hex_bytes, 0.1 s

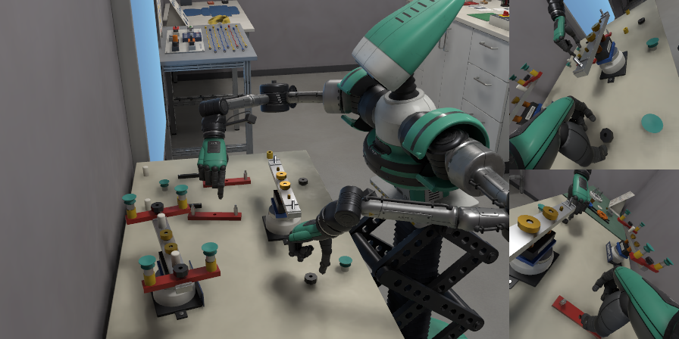R -109 687 1287, 1 100 0, -1 0 -100, 29, tips 15 17 124, 15 77 125, 6 43 74, -10 40 66, -22 39 59. L 109 727 1000, 0 100 0, 71 0 -70, 31, tips 15 -15 125, 15 -78 126, 6 -43 74, -10 -40 66, -21 -39 60. Base. Camera 786, -1 44 90, 100 3 0

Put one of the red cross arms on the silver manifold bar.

7AE7DF88F8037FF82CB2E800800800800800800800800800800800800800800800800800800800800800AE4800800800800800800800800800800800800800800800800800800
